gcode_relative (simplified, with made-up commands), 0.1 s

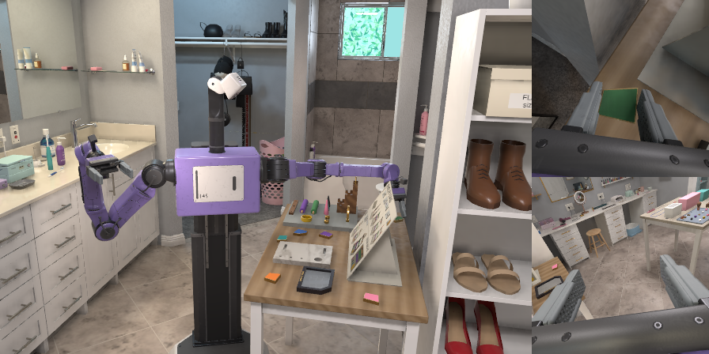R 350 -352 392, 82 55 -18, 55 -83 -2, 94. L 78 798 90, 59 1 -81, 2 -100 0, 45. Base. Camera 1829 -115 809, -95 17 -28, 17 99 1

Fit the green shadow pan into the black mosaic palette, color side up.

T2 G91 G1 X-3.1 Y-6.3 Z21.7 A0.0 B0.0 C0.0 S37.3
